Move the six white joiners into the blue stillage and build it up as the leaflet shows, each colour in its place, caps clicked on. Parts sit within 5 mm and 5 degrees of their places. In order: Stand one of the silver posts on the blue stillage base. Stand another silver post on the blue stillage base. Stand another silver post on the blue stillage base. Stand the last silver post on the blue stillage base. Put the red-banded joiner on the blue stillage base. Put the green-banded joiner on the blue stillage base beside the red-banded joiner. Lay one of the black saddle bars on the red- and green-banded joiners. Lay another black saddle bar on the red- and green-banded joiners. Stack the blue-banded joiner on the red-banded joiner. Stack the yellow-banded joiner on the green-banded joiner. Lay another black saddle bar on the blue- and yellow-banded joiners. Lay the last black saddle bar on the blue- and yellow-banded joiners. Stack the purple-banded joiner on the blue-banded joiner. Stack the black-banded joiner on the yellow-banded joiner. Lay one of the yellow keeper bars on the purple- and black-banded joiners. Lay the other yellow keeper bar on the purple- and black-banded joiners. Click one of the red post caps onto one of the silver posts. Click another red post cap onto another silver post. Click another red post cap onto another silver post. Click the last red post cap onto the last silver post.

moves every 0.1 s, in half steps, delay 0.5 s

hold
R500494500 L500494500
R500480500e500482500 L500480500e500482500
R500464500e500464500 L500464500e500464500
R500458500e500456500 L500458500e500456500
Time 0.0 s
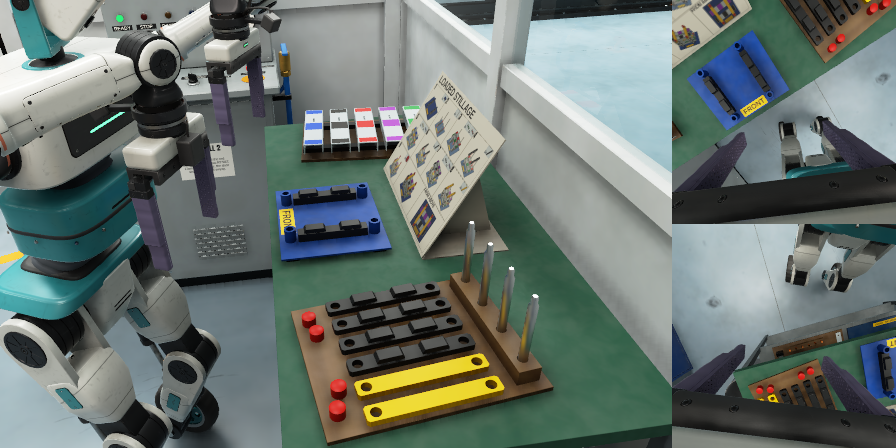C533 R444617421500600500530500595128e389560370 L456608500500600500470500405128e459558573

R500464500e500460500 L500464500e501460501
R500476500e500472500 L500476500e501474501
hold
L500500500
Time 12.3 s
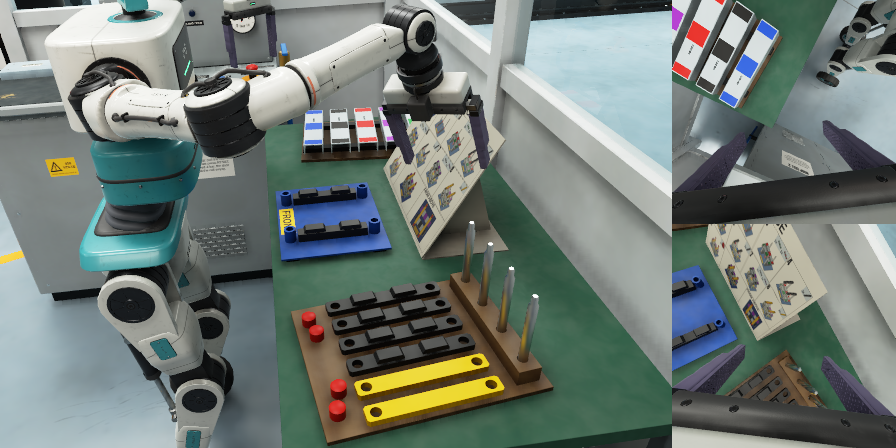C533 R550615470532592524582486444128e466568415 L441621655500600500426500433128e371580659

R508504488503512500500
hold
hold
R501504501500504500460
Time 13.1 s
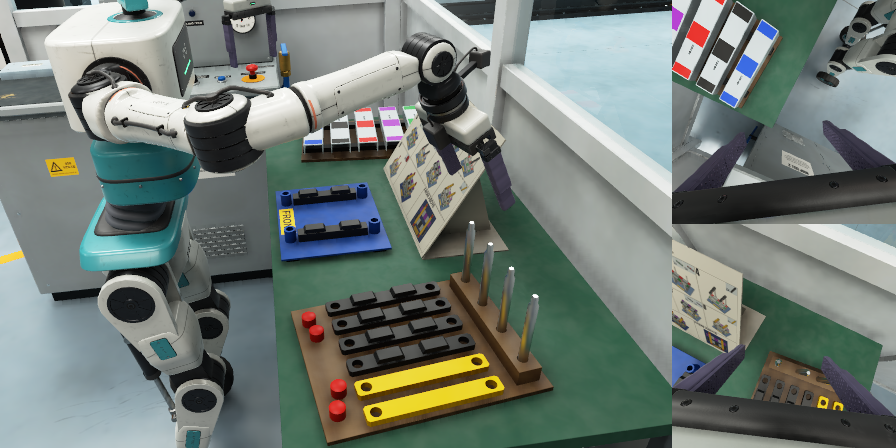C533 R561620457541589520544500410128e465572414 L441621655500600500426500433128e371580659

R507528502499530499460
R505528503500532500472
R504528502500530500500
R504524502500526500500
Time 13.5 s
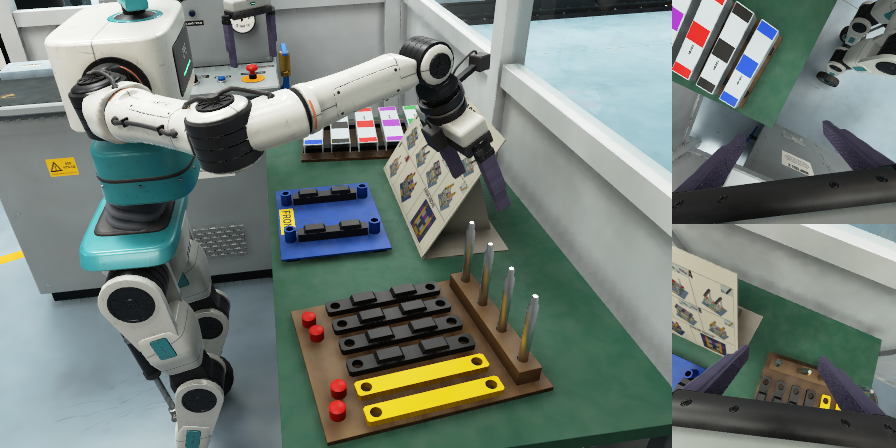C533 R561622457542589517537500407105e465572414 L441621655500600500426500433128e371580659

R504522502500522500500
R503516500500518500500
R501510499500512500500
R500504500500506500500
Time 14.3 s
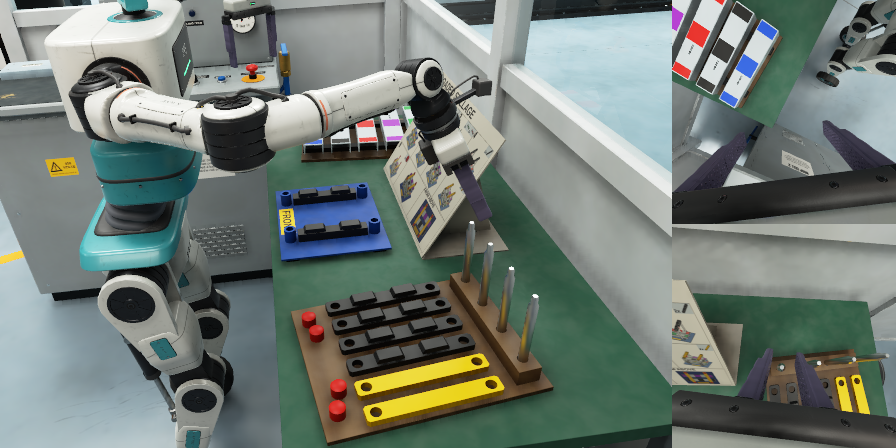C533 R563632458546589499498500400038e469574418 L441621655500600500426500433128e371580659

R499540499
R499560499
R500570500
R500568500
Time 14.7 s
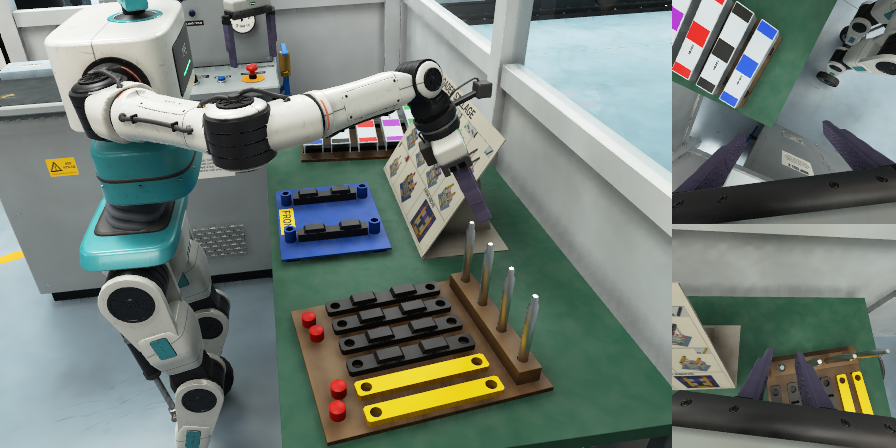C533 R563633458546589498496500400038e469574418 L441621655500600500426500433128e371580659

R500556500
R500538500
R500524500
R500510500
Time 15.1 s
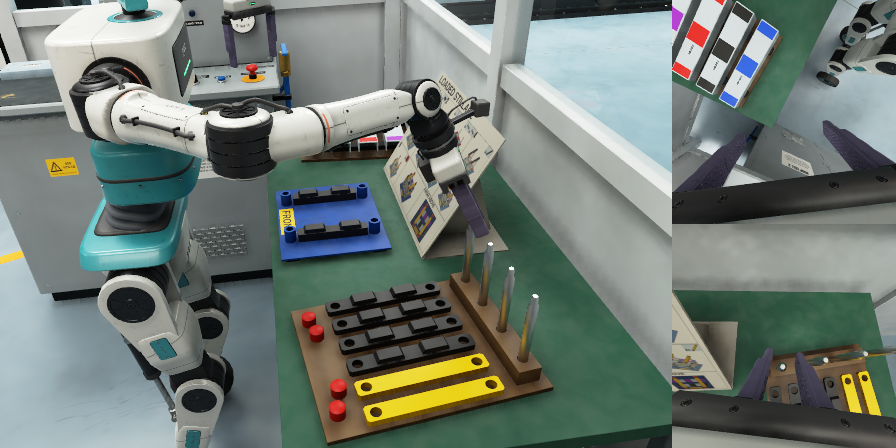C533 R563643458545589498496500400038e469577418 L441621655500600500426500433128e371580659

hold
hold
R500500500500500500462
hold
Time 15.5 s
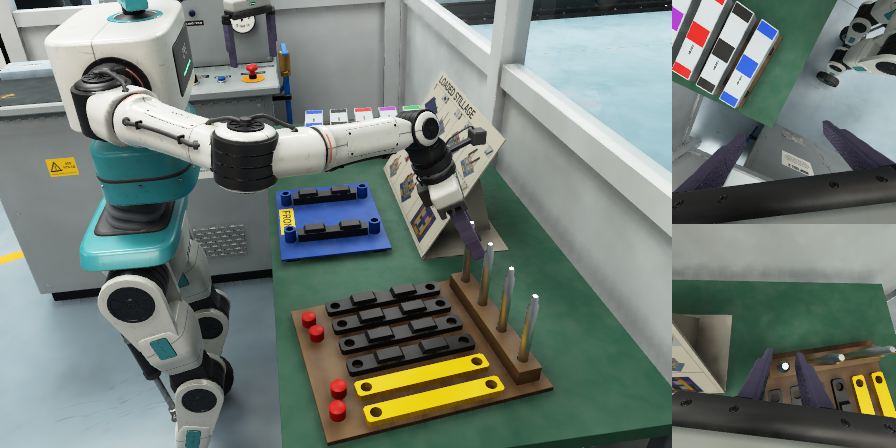C533 R563654458546589498496500400038e470582419 L441621655500600500426500433128e371580659

hold
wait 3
R500498500
R500486500
R500472500
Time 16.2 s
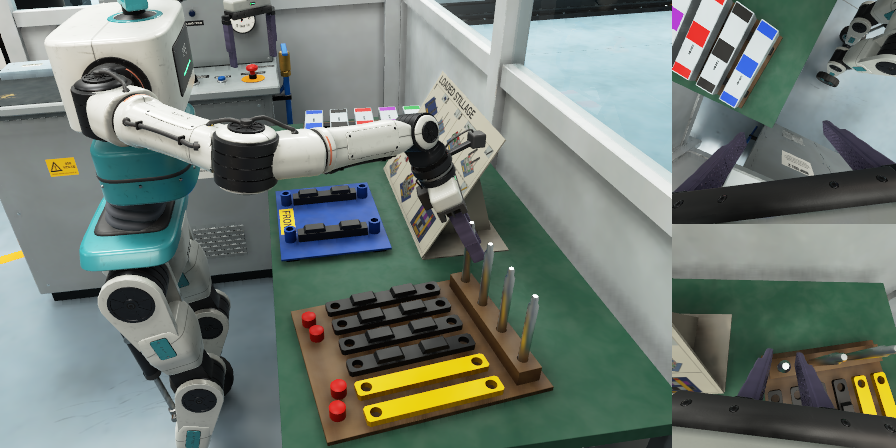C533 R563654458546589498496500400038e470583419 L441621655500600500426500433128e371580659

R500454500 L500500500
R500444500
R500460500
R500486500
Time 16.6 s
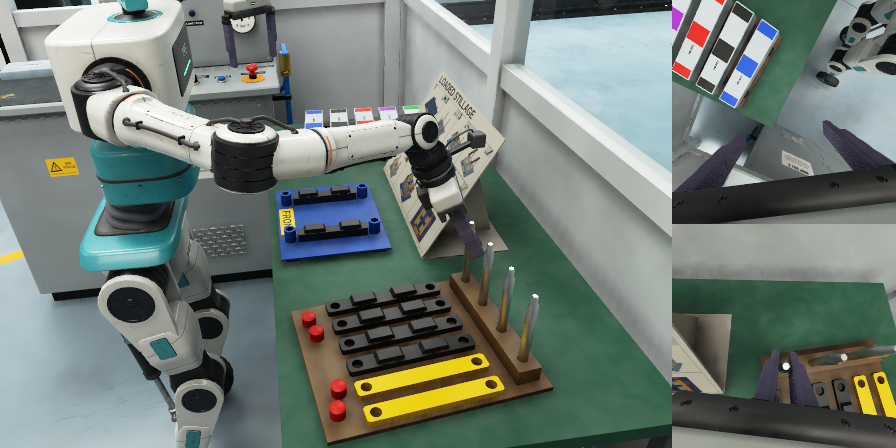C533 R563654458546589498496500400015e470583419 L441621655500600500426500433128e371580659

hold
hold
R491498516500498500500
R481496536500496500500
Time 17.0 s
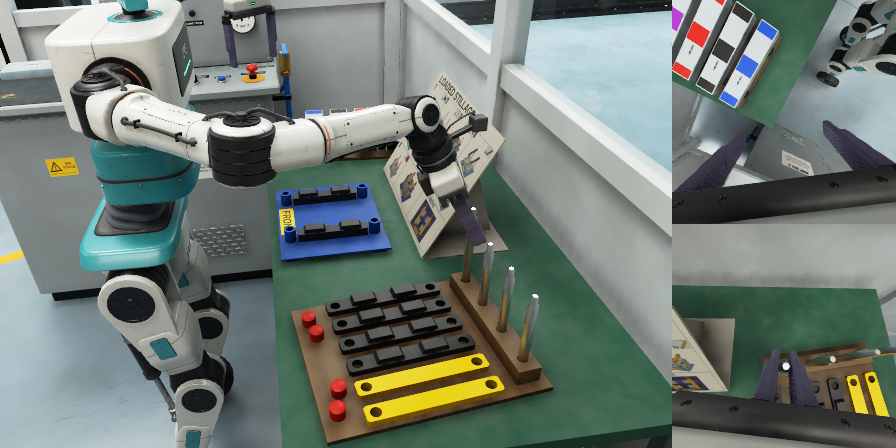C533 R563646458546589498496500400015e469580418 L441621655500600500426500433128e371580659

R471492555500494500500e507490507
R462490569499490501500e505482509
R456488582500488500500e509486513
R451488589501488501500
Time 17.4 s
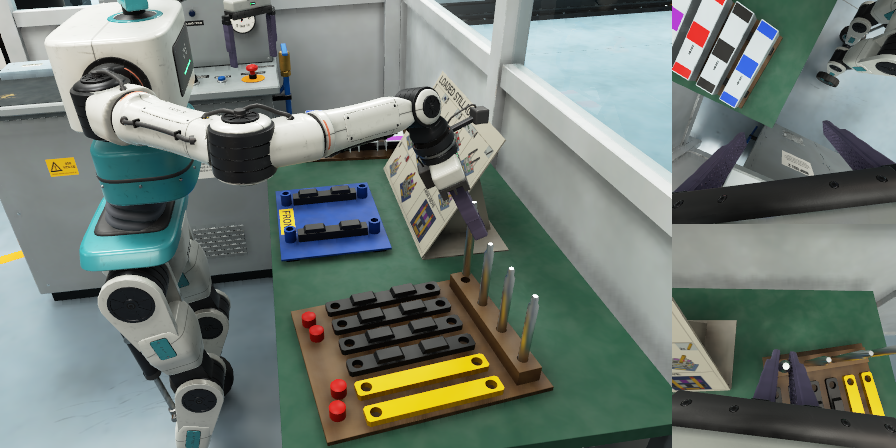C533 R563644458546589498496500400015e469579418 L441621655500600500426500433128e371580659

R449488593501488501500
R449494593501488501500
R451496595500488500500
R451498595500486500500
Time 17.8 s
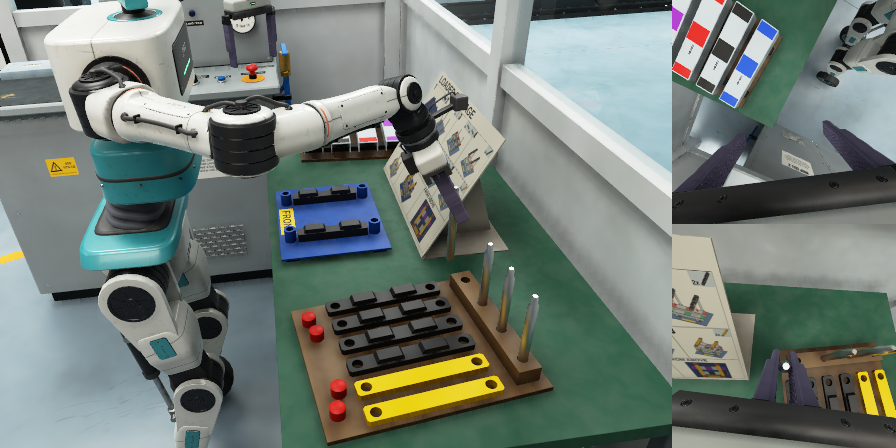C533 R556642471546589500502499400015e470577419 L441621655500600500426500433128e371579659

R449500593500486500500
R449500593501488501500e524488551
R448500595501488501500e523488552
R449498593500486500500
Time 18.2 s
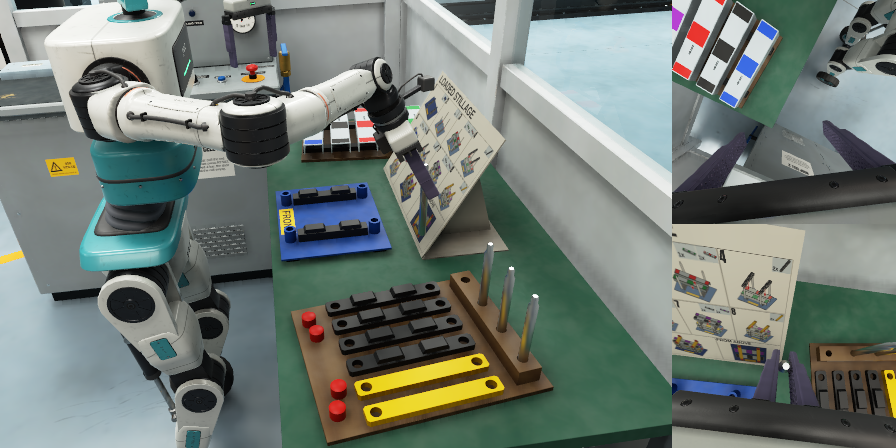C533 R545640491545589505511500401015e473576424 L441621655500600500426500433128e371580659

R454498581500488500500
R462498569501490501500
R472500552501492501500
R481500536
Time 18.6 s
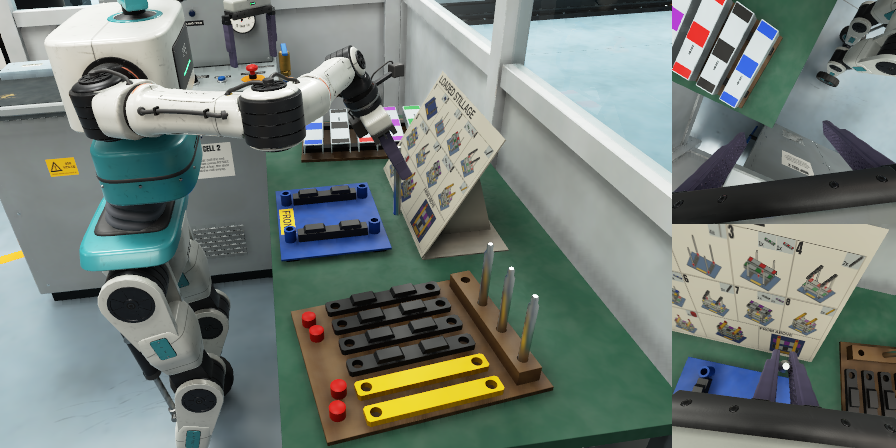C533 R534640512544589509520500402015e478575434 L441621655500600500426500433128e371580659

R489500518500498500500
hold
hold
hold
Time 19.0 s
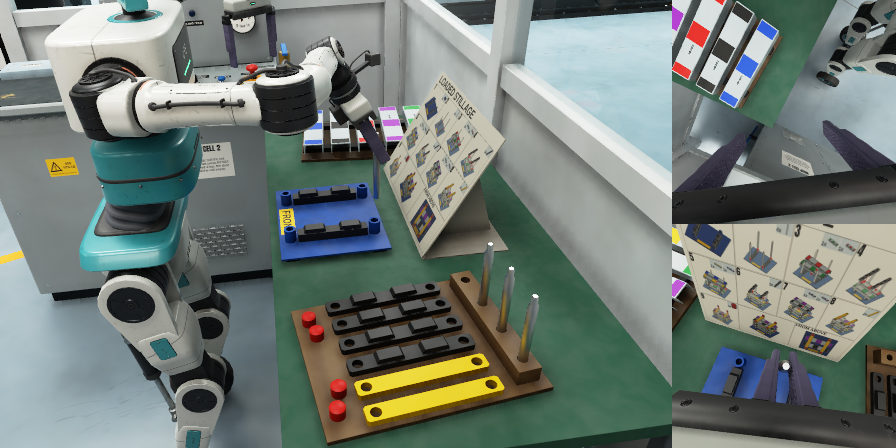C533 R524640529543589513529500404015e483574445 L441621655500600500426500433128e371580659

R496500520
R493502541
R488504559
R486504566
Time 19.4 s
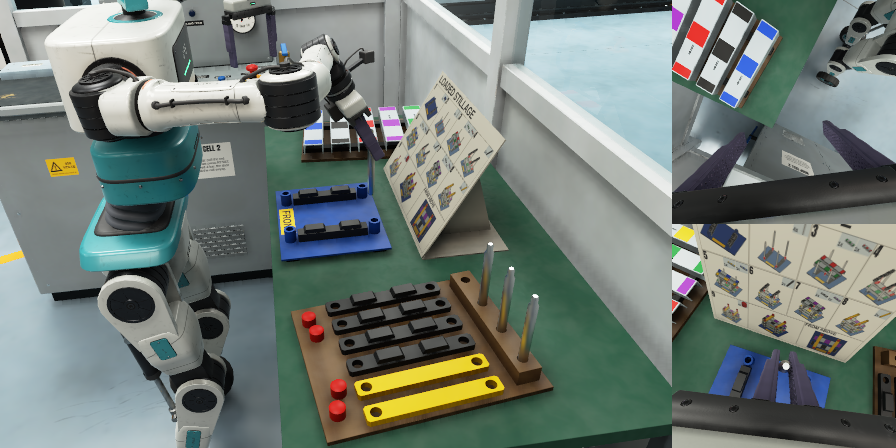C533 R522640532543589513530500405015e483574449 L441621655500600500426500433128e371580659

R487506563
R487508555
R489512539
R494514524
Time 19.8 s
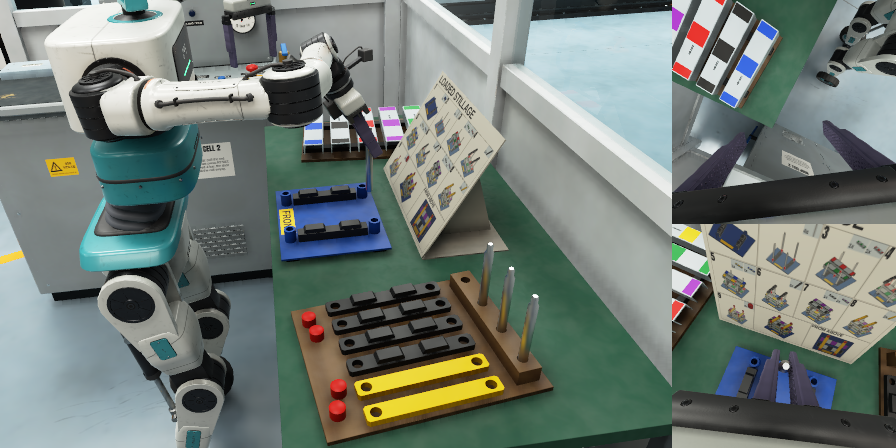C533 R521640538543589513530500405015e484574453 L441621655500600500426500433128e371580659

R499514511
R500510503
R500508500
R499508499
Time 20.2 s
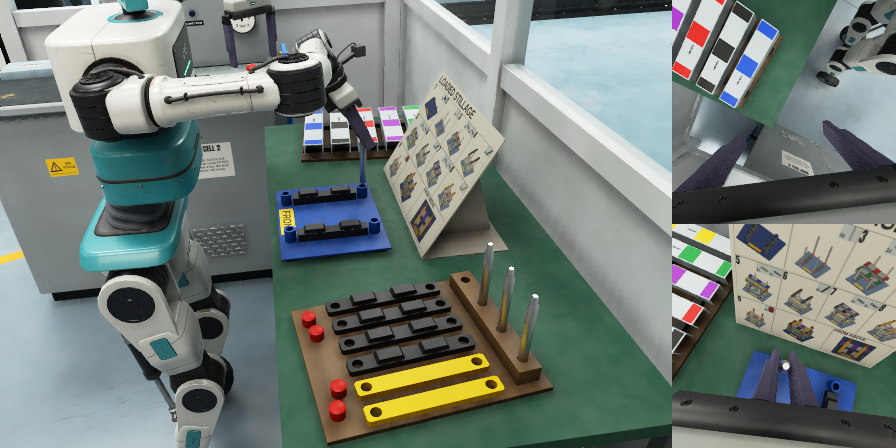C533 R518642551543589513530500405015e485575466 L441621655500600500426500433128e371580659

R500510500
R500512500
R500516500
R500522500
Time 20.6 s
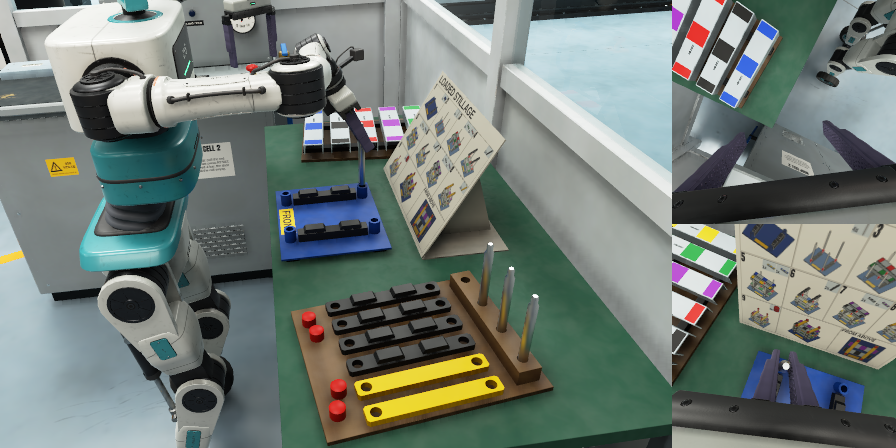C533 R518645553543589513530500405015e485577469 L441621655500600500426500433128e371580659

R500524500
R500524500
R500518500
R499512499
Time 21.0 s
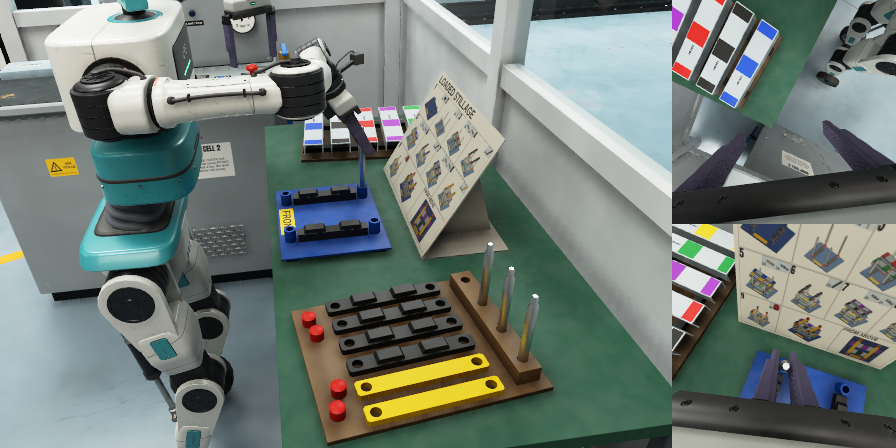C533 R518647553543589513530500405015e485578469 L441621655500600500426500433128e371580659

R499506499e500496500
hold
hold
hold
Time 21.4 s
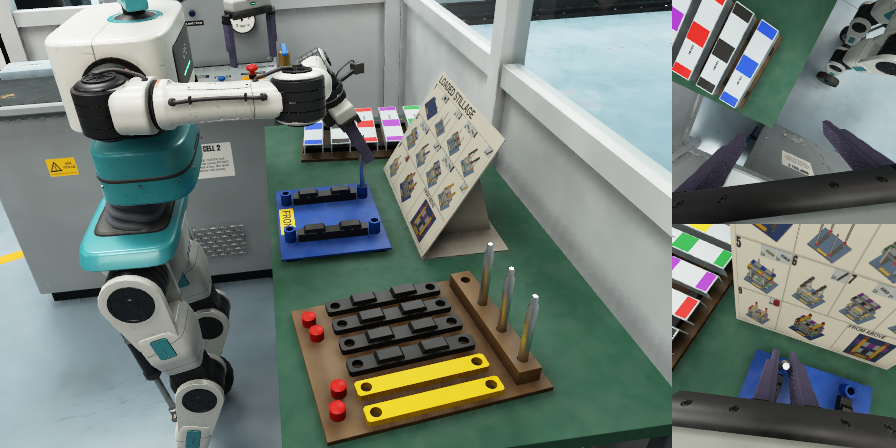C533 R518652553543589513530500405015e485581470 L441621655500600500426500433128e371580659

R500500500500500500500
hold
hold
hold
